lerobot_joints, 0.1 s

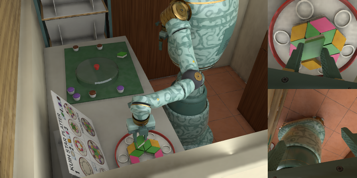R joints 32 44 -70 119 72 -103 101, 293 -175 -7, 0 1 -100, 0 -100 -1, 110. L joints -44 28 83 84 97 -123 -68, -56 686 102, 1 -1 -100, -68 -74 0, 35. Torso joints 377. Base. Camera -429 1288 1034, 41 -61 -67, -83 -56 0
{"right_j1.pos": 31.9, "right_j2.pos": 43.7, "right_j3.pos": -70.3, "right_j4.pos": 118.8, "right_j5.pos": 71.5, "right_j6.pos": -103.2, "right_j7.pos": 101.0, "right_grip.pos": 100, "left_j1.pos": -44.5, "left_j2.pos": 28.1, "left_j3.pos": 82.6, "left_j4.pos": 84.4, "left_j5.pos": 96.9, "left_j6.pos": -122.9, "left_j7.pos": -67.7, "left_grip.pos": 31, "t1.pos": 376.5, "forward.pos": 0.0, "left.pos": 0.0, "turn_left.pos": 0.0}

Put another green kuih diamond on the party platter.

{"right_j1.pos": 31.9, "right_j2.pos": 43.7, "right_j3.pos": -70.3, "right_j4.pos": 118.7, "right_j5.pos": 71.5, "right_j6.pos": -103.2, "right_j7.pos": 101.0, "right_grip.pos": 100, "left_j1.pos": -42.4, "left_j2.pos": 31.8, "left_j3.pos": 85.3, "left_j4.pos": 71.1, "left_j5.pos": 89.7, "left_j6.pos": -117.4, "left_j7.pos": -80.5, "left_grip.pos": 28, "t1.pos": 376.5, "forward.pos": -0.1, "left.pos": 0.1, "turn_left.pos": 0.0}
